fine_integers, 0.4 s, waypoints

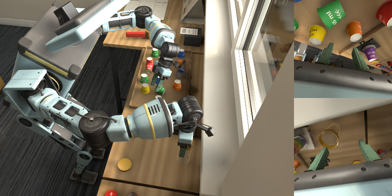R 658 -301 173, 0 1 -100, 0 -100 -1, 78. L 493 77 94, -28 -36 -89, 50 -85 18, 49. Base. Camera 614 -846 1002, -12 67 -73, 98 17 0
65847,-30144,17341,-31330,-56,77,7849,49335,7717,9431,27211,6903,-5330,4875,0,0,0

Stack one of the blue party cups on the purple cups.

65842,-30142,17294,-31339,-56,82,7849,49542,19577,8513,30989,3594,-427,4875,-5,16,1
